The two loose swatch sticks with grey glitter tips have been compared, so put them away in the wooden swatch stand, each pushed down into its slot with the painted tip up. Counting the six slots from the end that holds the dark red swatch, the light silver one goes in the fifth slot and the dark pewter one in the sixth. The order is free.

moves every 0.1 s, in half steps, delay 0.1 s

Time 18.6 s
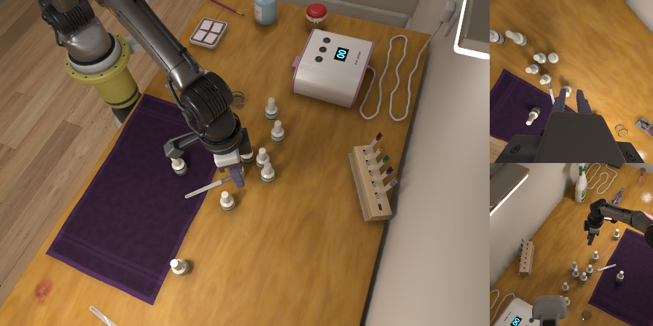C564 R485655316507600496520494402020e433564366

R460538525495490524500
R449548539497488526500
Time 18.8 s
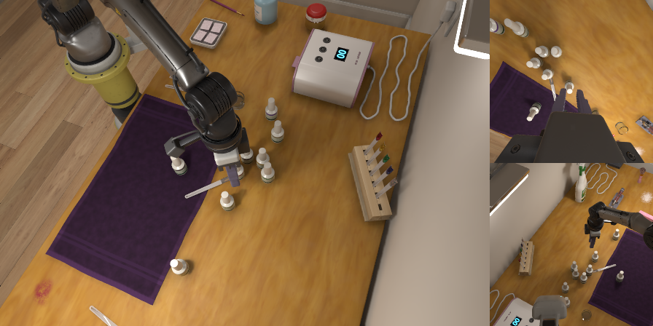C564 R481659319498600494524495403020e434564367

R440556545499488526500
R438560547499488526500
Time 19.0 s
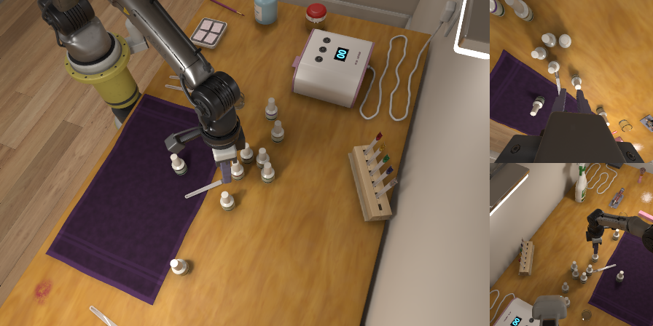C564 R475665324489599493529497404020e435565369

R443560540499488526500
R457562522497486526500
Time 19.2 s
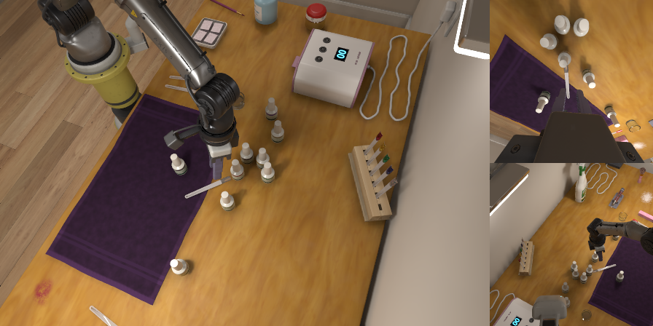C564 R468672328480598492533499406020e437566370

R473562505493486525500
R487558491492488519500
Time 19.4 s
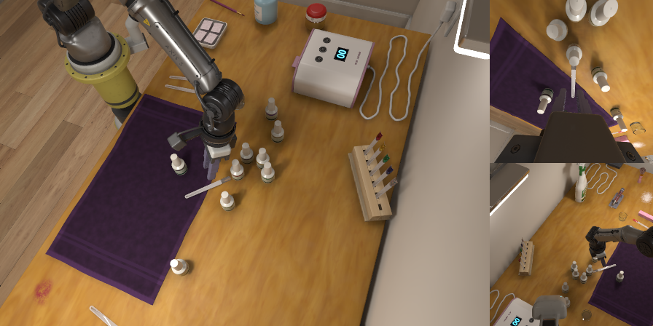C564 R465679329471595488538500408020e441570370

R498550487494490511500
R502534492497494505500
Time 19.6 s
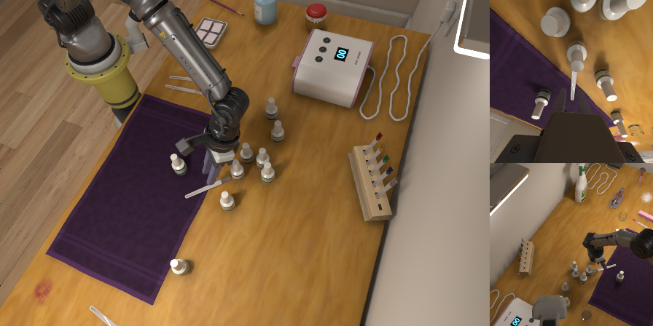C564 R465685328467593485542500409020e444575369

R502520498
R502508498
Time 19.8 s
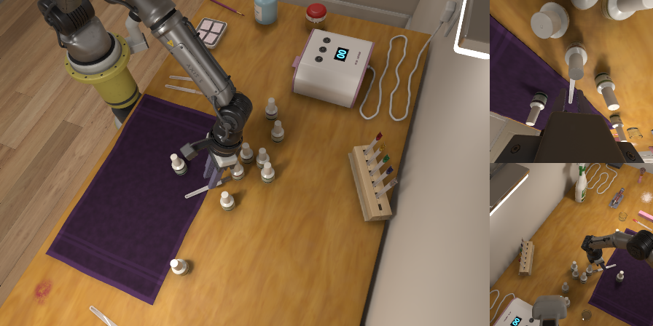C564 R465687328466593484543500410020e445577368

hold
hold
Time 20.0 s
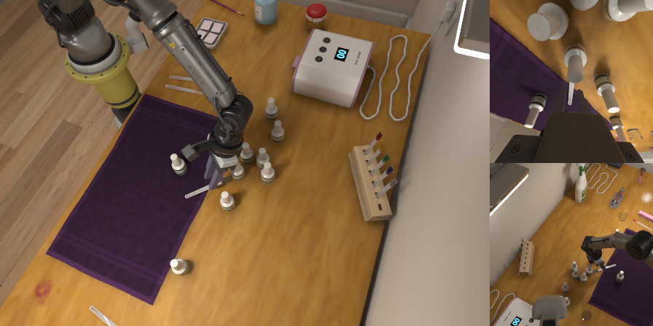C564 R465687327466593484543500410020e445577368

R500504500
R500508500
R500514500
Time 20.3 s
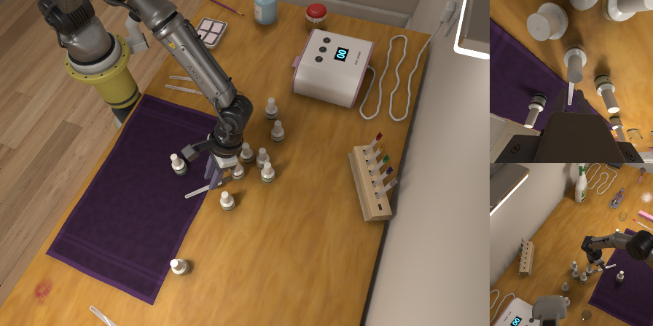C564 R465688327466593484543500410020e445578368

R500516500
R500516500
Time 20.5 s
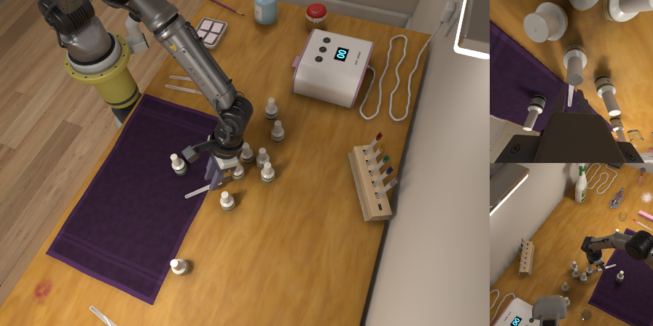C564 R465689327466593484543500410020e446579367

R500514500
R500510500
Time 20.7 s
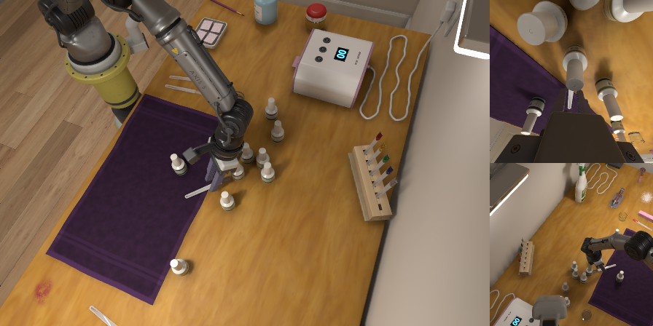C564 R465691327466593484543500410020e446580367

hold
R500502500
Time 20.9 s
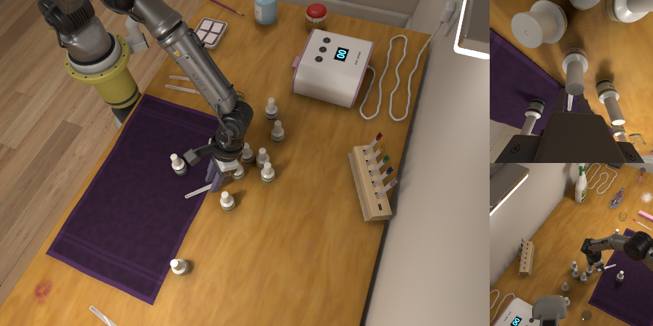C564 R465692327466593484543500410020e447580367

R500502500500500500488
hold
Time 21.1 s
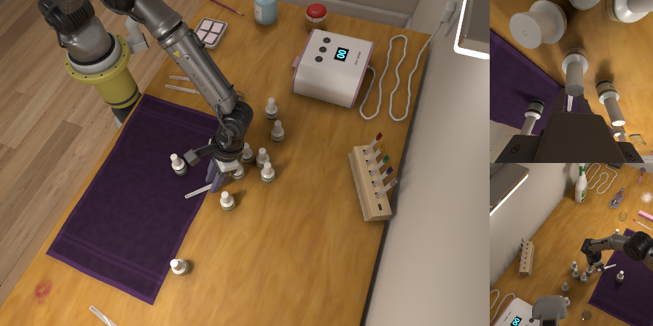C564 R465692327466593484543500410020e447580367

hold
R500500500500500500496
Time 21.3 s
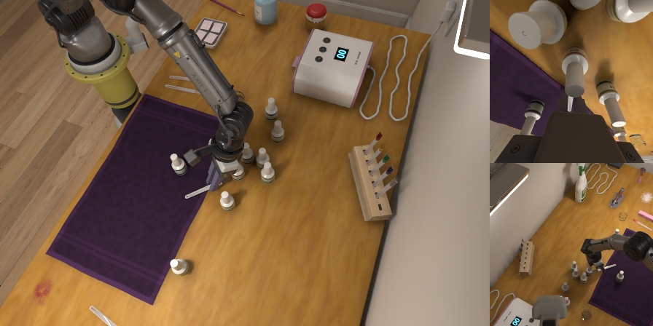C564 R465692327466593484543500410010e447580367

hold
hold
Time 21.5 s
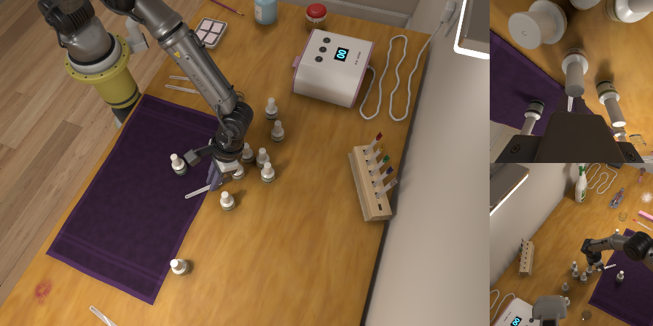C564 R465692327466593484543500410010e447580367

R500488498500502500504
R498474498500506500500
